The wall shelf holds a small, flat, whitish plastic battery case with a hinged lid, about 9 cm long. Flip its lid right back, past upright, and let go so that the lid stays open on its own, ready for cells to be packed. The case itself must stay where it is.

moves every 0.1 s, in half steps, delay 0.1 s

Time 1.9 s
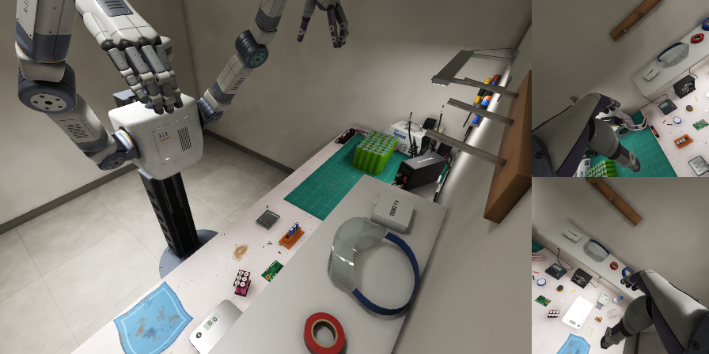C538 R453538356500600500577500436096t515488623i521606624m504606625r487607622l472604602e380547393 L535536449500600500423500564096t515512623i521394624m504394625r487393622l472396602e486553502

hold
B500504494
B500513481
B500525462
B499535447
B497541438
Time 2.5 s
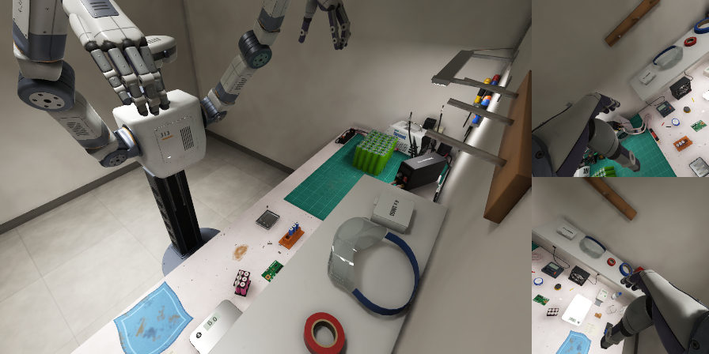C538 R447538356500600500572500430096t515488623i521606624m504606625r487607622l472604602e378547398 L535536443500600500428500570096t515512623i521394624m504394625r487393622l472396602e490553501

B496542438
B495538443
B495528457
B496515475
hold
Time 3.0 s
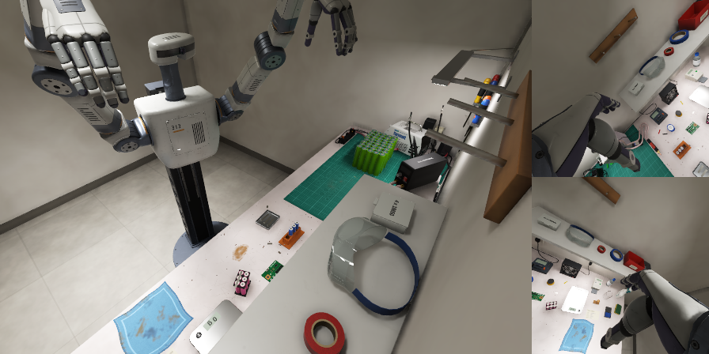C538 R432537364500600500557500418096t515488623i521606624m504606625r487607622l472604602e371547417 L536536431500600500443500582096t515512623i521394624m504394625r487393622l472396602e502553495

hold
hold
hold
hold
hold
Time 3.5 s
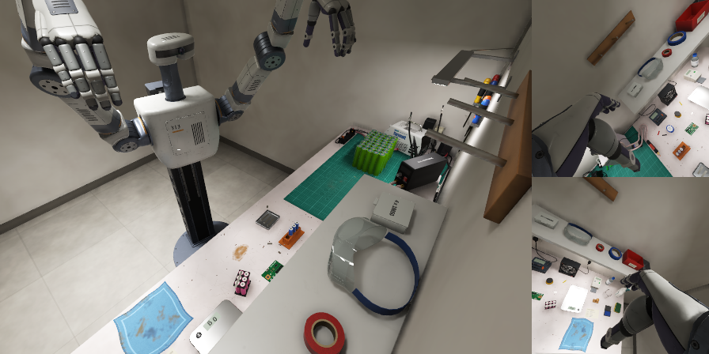C538 R431538362500600500556500417096t515488623i521606624m504606625r487607622l472604602e370547418 L534536430500600500443500583096t515512623i521394624m504394625r487393622l472396602e502553495

hold
hold
hold
hold
hold
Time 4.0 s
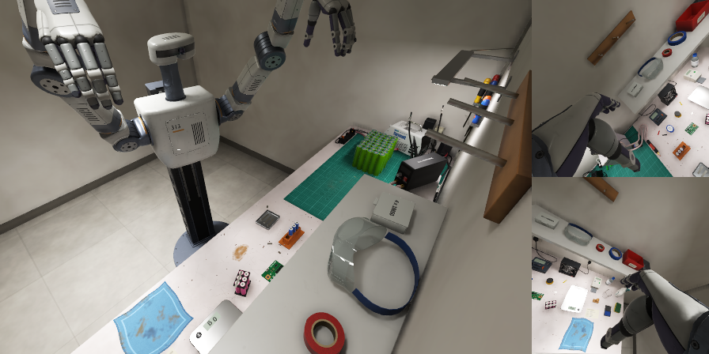C538 R431538363500600500556500417096t515488623i521606624m504606625r487607622l472604602e371547418 L535536430500600500443500582096t515512623i521394624m504394625r487393622l472396602e502553495

hold
Re490496498 Le514502507
R500502500e483490496 Le526502512
Re473486494 L500502500e537500518
Re469482492 Le538498520
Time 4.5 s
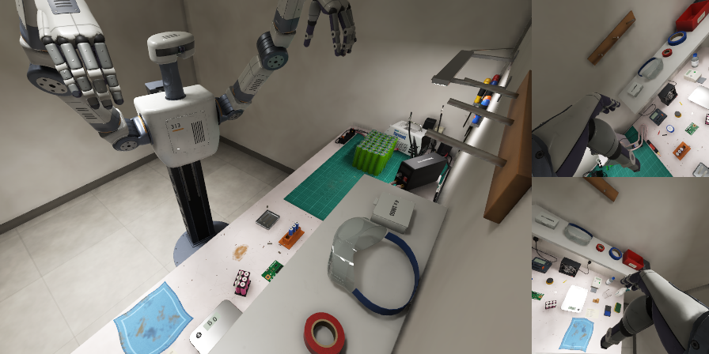C538 R431538363500600500556500417096t515488623i521606624m504606625r487607622l472604602e369546418 L535536430500600500444500583096t515512623i521394624m504394625r487393622l472396602e504553496

Re465478490 Le542496521
Re464474489 Le544496520
Re463472487 Le544494520
R499502498e461468489 Le542492521
Re461466489 Le541488523
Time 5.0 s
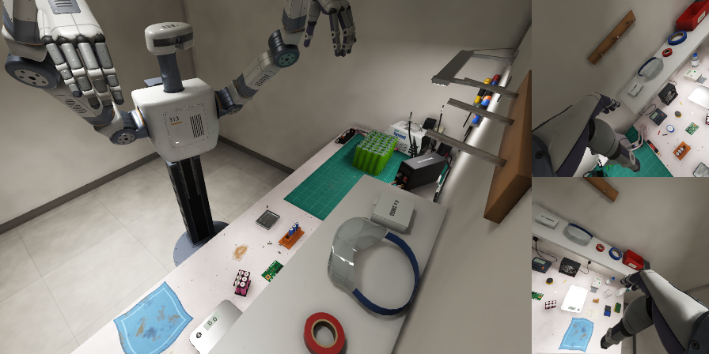C538 R431538363500600500556500417096t515488623i521606624m504606625r487607622l472604602e361540416 L535536430500600500443500582096t515512623i521394624m504394625r487393622l472396602e515552501

Re464466489 Le540488521
Re468468488 Le535486519
Re470468489 Le531486518
Re472468490 Le529486518
Re474468491 Le527486516
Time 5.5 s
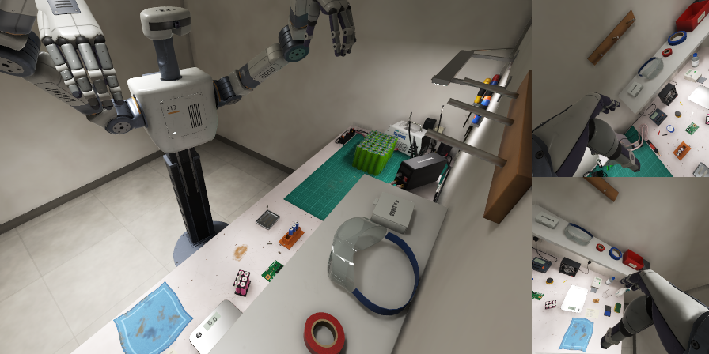C538 R431538363500600500556500417096t515488623i521606624m504606625r487607622l472604602e353532413 L535536430500600500443500582096t515512623i521394624m504394625r487393622l472396602e524549505

Re477468491 Le524484516
Re479468491 Le522484516
R500500500e479470491 Le520484514
Re482472492 Le519484513
Re486476493 Le515486511
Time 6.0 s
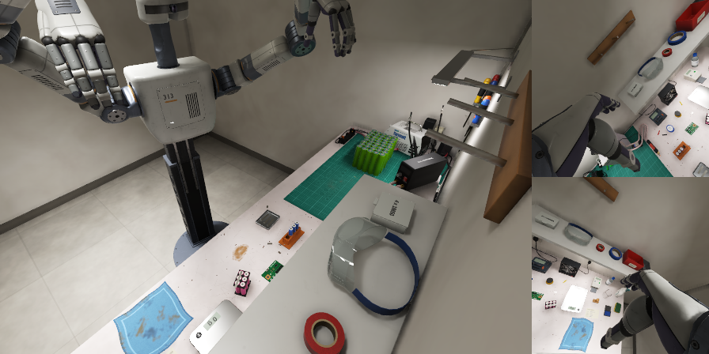C538 R431538363500600500556500417096t515488623i521606624m504606625r487607622l472604602e347524411 L535536430500600500443500582096t515512623i521394624m504394625r487393622l472396602e530545509

Re490480495 Le511488509
R500498500e493486495 L500498500e508490506
Re495490497 Le505494503
hold
hold
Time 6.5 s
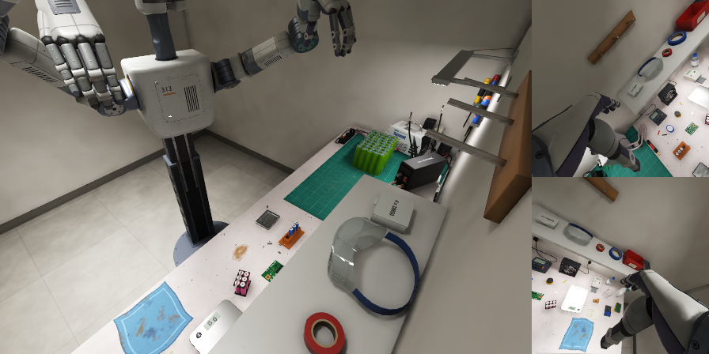C538 R431538363500600500556500417096t515488623i521606624m504606625r487607622l472604602e344520410 L535536430500600500443500582096t515512623i521394624m504394625r487393622l472396602e532542511

hold
Rt505503501i500503499
Rt534524502i501513494m500508499r500503499
Rt557554489i503522488m500522494r499512496l498504497
Rt552580469i505531477m500535486r497525488l494507495
Rt515588454m500532484r496527484l491513489
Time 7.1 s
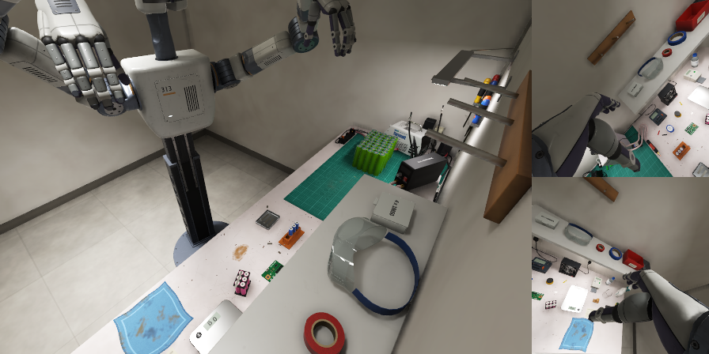C538 R431538363500600500556500417084t563523620i523622617m504622622r487615619l471605602e344519410 L535536430500600500443500583096t515512623i521394624m504394625r487393622l472396602e532542511

Rt485566462m501521486r497519486l490516486
Ri501507493m501512489r498510492l494511489
Rt490509496i501501499m500505495l497505494
Rt494498505i502498502m500479514r500492507l499501499
Rt492489513i503487511m500420518r503451519l502478512
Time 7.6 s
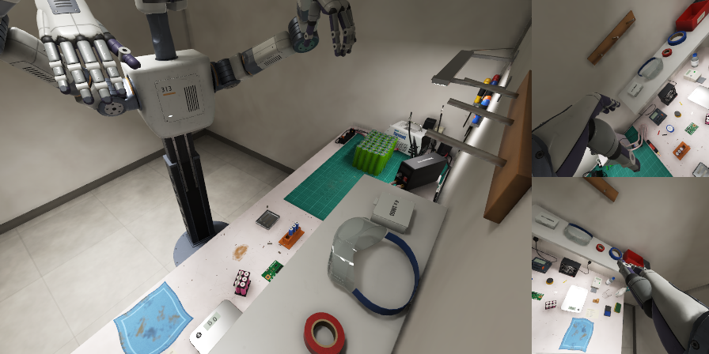C538 R431538363500600500556500417029t560601576i526639602m504651604r483640603l462618591e344519410 L535536430500600500443500583096t515512623i521394624m504394625r487393622l472396602e532542511

Rt483484516i503482514m501393479r506408497l510436507
Rt476484512i501477514m501419442r506412450l516422475
Rt482490506m501468445r504449441l512447453
Rt491495502i499489505l507483458
Rt498497500m500501493r501500491l503500482
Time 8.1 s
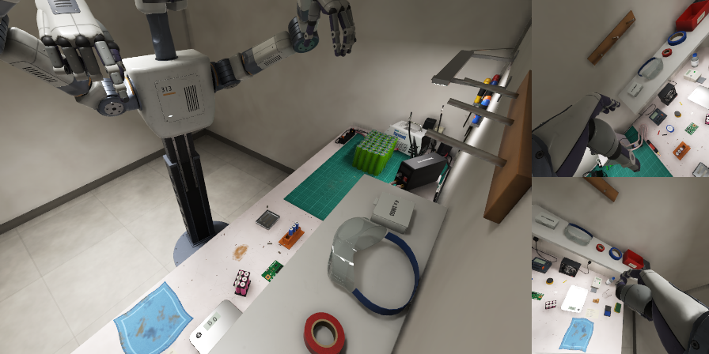C538 R431538363500600500556500417000t534582594i529613620m505540568r490536567l477537565e344519410 L535536430500600500444500583096t515512623i521394624m504394625r487393622l472396602e532542511

Rt500497500r500501495l501500494
Rt500496501r499502496l501500498
Rt500497500 Li501500500r500508501l500501501
Li502500500m501500500r500538496l502520507
Rr500500499 Lm502500500r502563471l505552498
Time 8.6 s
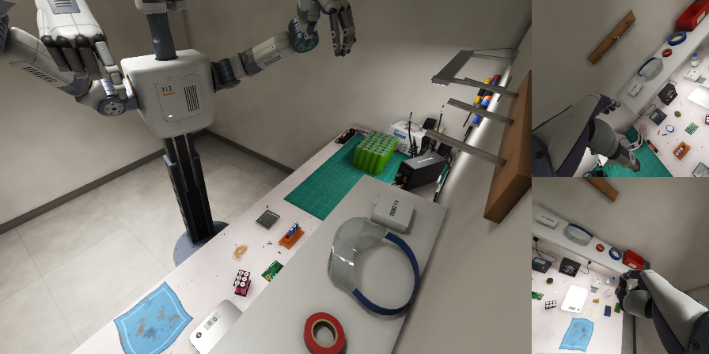C538 R431538363500600500556500417000t533578594i528610622m505540564r490538559l478537555e344519410 L535536430500600500444500583096t515512623i522395624m504394625r487399622l472397603e532542511

Li502500500r502553450l507562471
Lr502526452l505541452
Lr501505473l502514462
Ll500500483
hold
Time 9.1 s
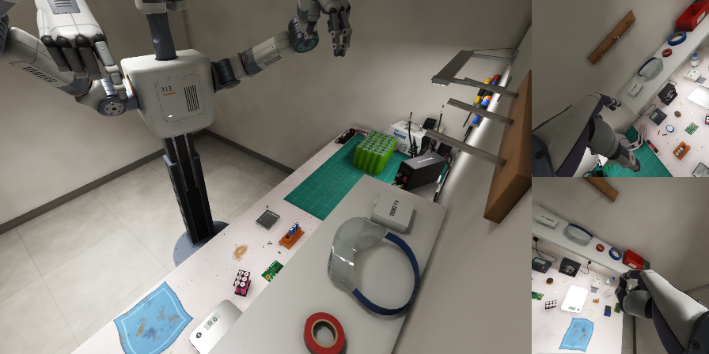C538 R431538363500600500556500417000t533578594i528610622m505540564r490538559l478537555e344519410 L535536430500600500443500583096t515512623i524395624m506394625r490460568l478462563e532542511

R510506499496496501500 L505506493498500501500r500499499l500499498
R528518502491492502500e512510484 L511518482496498501500r500499499l501499499
R554534504484484506500e524512479 L523532469493496504500l501499499
R575546504477478507500 L533544456491494505500
R590552503473474508500 L539550447490492506500
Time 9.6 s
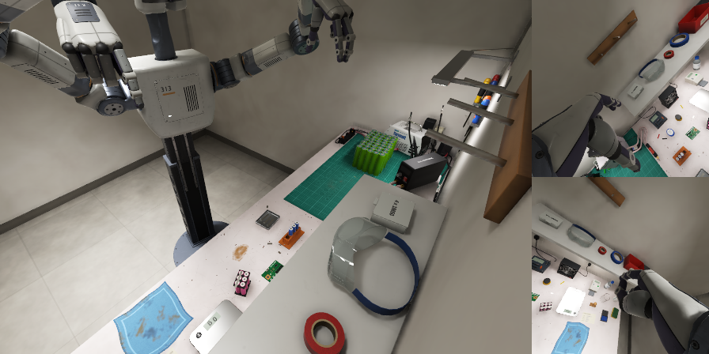C538 R437542363498600492562495422000t533578594i528610622m505540564r490538559l478537555e346521407 L537540426498600497442502582096t515512623i524395624m506394625r490460566l479461560e533544511

R593556507473474508500 L539552447488492505500
R590556506473474508500 L538552449485492505500
R587554506471472506500e556498494 L535552449485492505500
R587554506471472506500 L536552447487492506500
R587556506471472506500 L536550447488492505500
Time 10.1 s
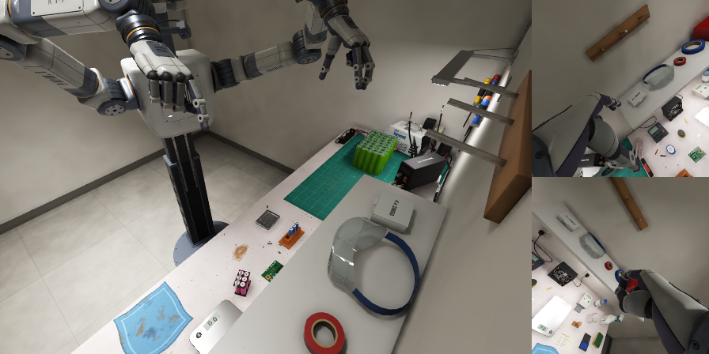C538 R460555363495595468579484441000t533578594i528610622m505540564r490538559l478537555e359521404 L546552413494599486437507577096t515512623i524395624m506394625r490460566l479461560e536552508

R590558506473472508500 L536552447488492505500
R592558505470472508500e571508496 L538554446487492506500
R590556503470474508500e572510501 L538552446487492506500
R587556506471474506500e572514501 L538552449487492503500
R587556506473472508500e574522499 L535552449487492503500
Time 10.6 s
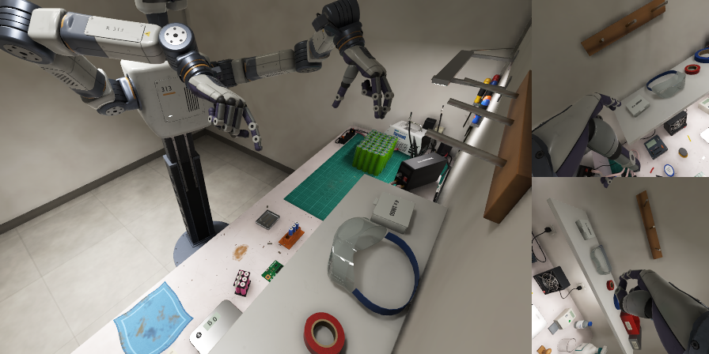C538 R482569363498584445591479465000t533578594i528610622m505540564r490538559l478537555e376523403 L555565399490597476431511572096t515512623i524395624m506394625r490460566l479461560e537559503

R586556505473472508500e572530498 L535552449485492505500
R586558502471472506500e569552482 L536550447487492506500
R588558503471472506500e563576466 L536550447488492505500
R588558503471472506500e562590462 L535552446488492505500
R586558502471474506500e565578480 L535554446488494505500
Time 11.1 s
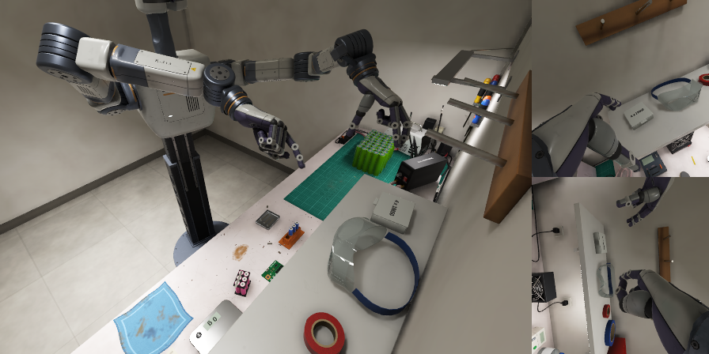C538 R504582364508568428598481493000t533578594i528610622m505540564r490538559l478537555e394533400 L563578386488593465426515566096t515512623i524395624m506394625r490460566l479461560e536567495

R586558502471474506500 L536552447485492505500
R586556505470472508500 L538550449485492505500
R582552506473472508500e561568506 L535550451488492505500
R576550503474476507500e555570508 L532546454488494505500
R562544499478480506500 L526540459490494504500
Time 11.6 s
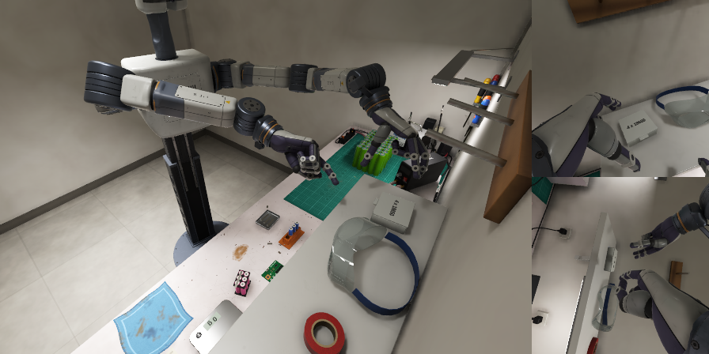C538 R526595364521551417598490519000t533578594i528610622m505540564r490538559l478537555e410550399 L572590372486588455422517559096t515512623i524395624m506394625r490460566l479461560e532573485

R547532499483484504500 L519530470493494501500
R531518502489488502500e521532506 L513518481496496501500
R514508504
hold
R499498498
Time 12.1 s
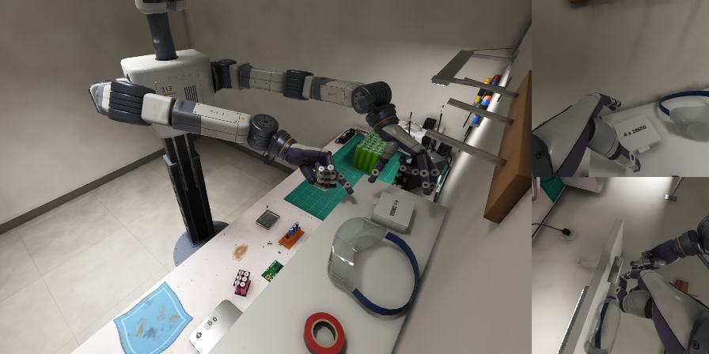C538 R535601364528542414596495529000t533578594i528610622m505540564r490538559l478537555e418561401 L576596367485586451419519556096t515512623i524395624m506394625r490460566l479461560e527576477

hold
R502502499 L502504499t500495501i500507501m500505500
R509510498e506522498 L505520493i500508501
R517518496500500497500e511540498 L507538486t500494501i500507501m500505500
R519524494499500496500e513544499 L505546485t500493500i500505500m500505500
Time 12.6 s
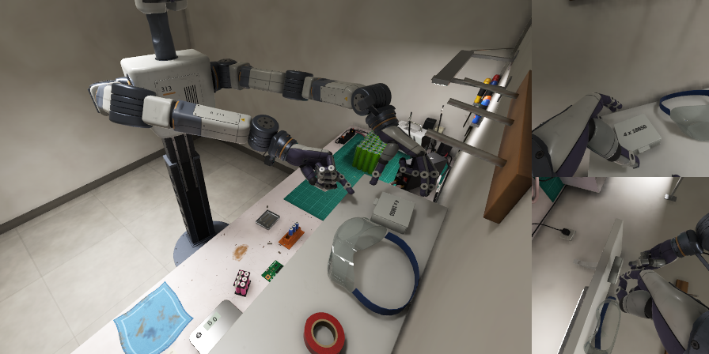C538 R536602363528542414596495529000t533578594i528610622m505540564r490538559l478537555e419562400 L576598366486586451420519556092t515508624i524402625m506398625r490460566l479461560e526576476

R518522493e513538502 L504546486t500494500i500505500m500505500
R517518496497500497500e512534505 L501536489t500495500m500505500
R517514498498500494500e514540504 L498528494t500494500i500504500m501505500
R518516500498500494500e512536508 L497518497t500494500i500504500m501505500
R517514498498500494500e515534508 L497512500t500494500i500504500m500505500
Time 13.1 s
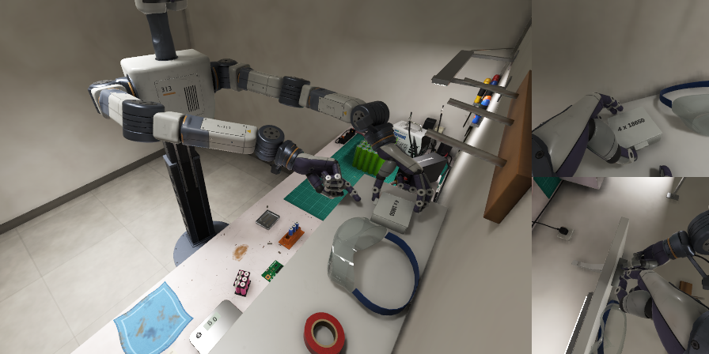C538 R540606362530540413595492529000t533578594i528610622m505540564r490538559l478537555e422572401 L576607363485586451420519556076t515498624i524409626m506406625r490460566l479461560e523580472

R517512498e514532509 L499508498t500494500i500504500m500505500
R515512495497500497500 Lt499500500i500505500m499500500
R515508495497500497500
R515508495496500495500e511526509 Lt499500500i500505500
R513504497499500496500e511524509 Li500505500
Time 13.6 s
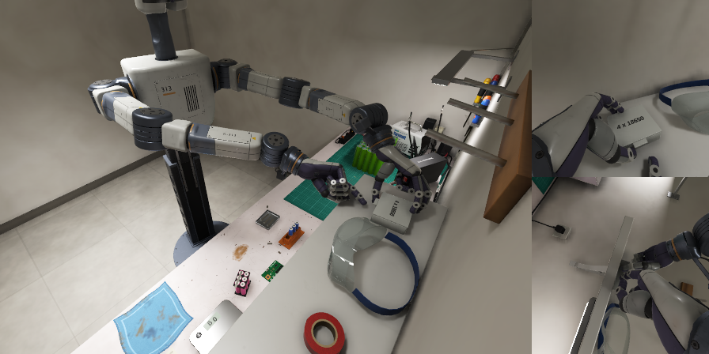C538 R544609361531538413595489529000t533578594i528610622m505540564r490538559l478537555e425579403 L576608363486586451420519556072t515497624i524413625m506407625r490460566l479461560e523581473

R512506495e508522509 Lm501500500e500502500
R510502494499500498500e509518511 L500504500i499505500
R508504493499500498500e509520508 L500506500i499505500
R510502496 L500508500502500499500
R513502497499500498500 L500514500506500498500i499505500
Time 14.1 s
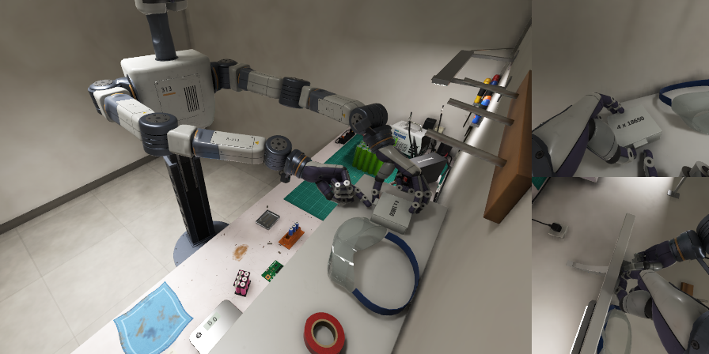C538 R546610360532536412595488529000t533578594i528610622m505540564r490538559l478537555e427584406 L576608363486586450420519556071t515497624i525415625m507407625r490460566l479461560e523581473

R514502498 L500522500512498495500t500487500i499506500m500506500r500500499l500500499
R512502495 L499530498513498494500t501475498i498512499m499512499r500500497l500500497
R510502494 L500538497516498494500t502465495i497519498m499517498
R511504491 L503542497516498497500t501468496i497521498r500500497l501500497
L505544496t501467495m500518498r500500497l501500498
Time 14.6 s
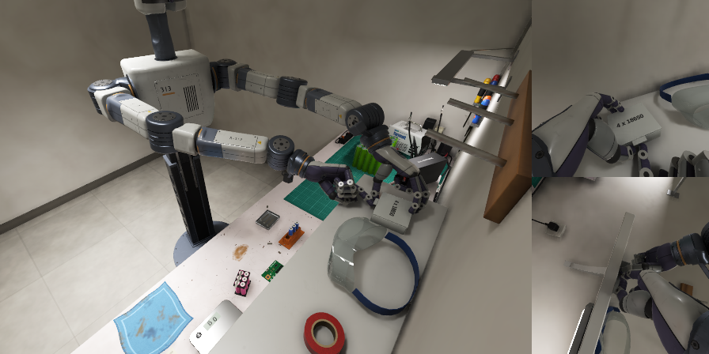C538 R548609360532535412595487529000t533578594i528610622m505540564r490538559l478537555e431585410 L576609363492589455420521556068t516493624i526412625m506407625r490460563l479461557e522581471

Lt501467495l501500498
L506544498510500502500r500500497l500500498
hold
Lr500499497l500500498
hold
